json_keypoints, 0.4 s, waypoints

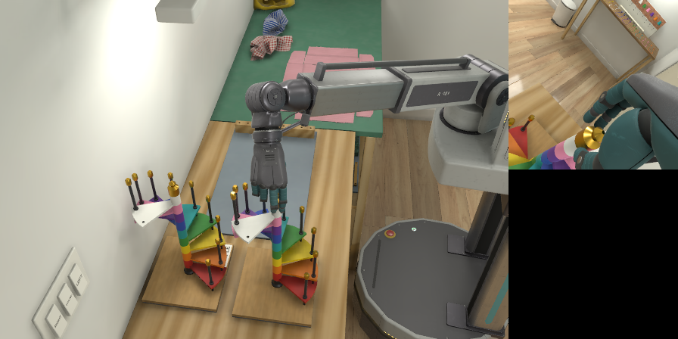R 493 602 1149, 0 0 -100, -32 95 0, 31, tips 15 25 122, 24 70 123, 6 70 122, -8 31 78, -18 33 70. Base. Camera 290 1380 1966, 23 -71 -67, -96 -27 -4
{"arm": {"points": [492.8, 602.6, 1269.1, 501.2, 578.4, 1149.1, 485.2, 626.6, 1149.0], "thumb": [15.1, 24.6, 122.0], "index": [24.0, 70.2, 122.7], "middle": [5.7, 70.4, 122.4], "ring": [-8.4, 31.0, 78.1], "little": [-17.8, 32.5, 69.8]}, "base": [0.0, 0.0, 0.000]}

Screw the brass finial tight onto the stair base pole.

{"arm": {"points": [493.6, 601.9, 1268.4, 500.5, 581.0, 1148.3, 485.5, 623.1, 1148.5], "thumb": [15.1, 29.1, 122.0], "index": [23.9, 67.7, 122.7], "middle": [6.8, 67.4, 122.4], "ring": [-8.4, 30.9, 77.5], "little": [-17.6, 32.9, 70.9]}, "base": [0.0, 0.1, 0.000]}
